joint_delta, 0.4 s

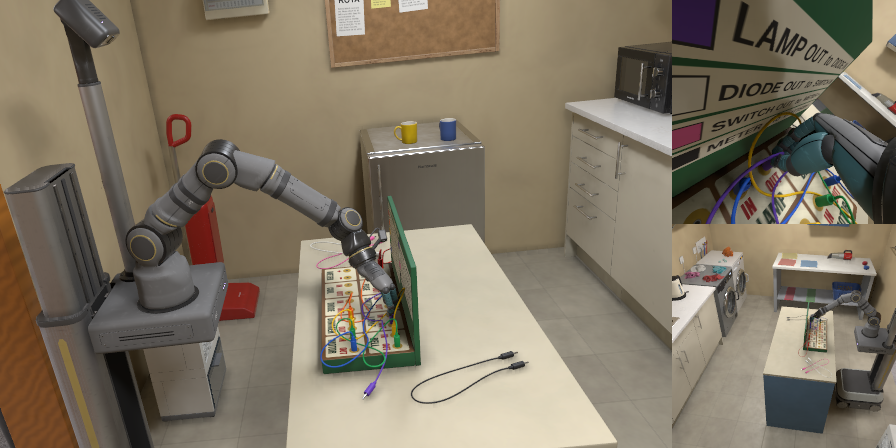R joints 16 41 14 90 115 -41 -63, 591 -128 86, 20 7 -98, 32 -95 0, 0, tips 12 35 104, 18 47 106, 3 48 108. Torso joints 543. Base. Camera 466 -1264 756, 2 93 -37, 99 -5 -9

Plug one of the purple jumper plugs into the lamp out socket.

R495516493498488509516502t499494500i500498500m501496495 B500500500
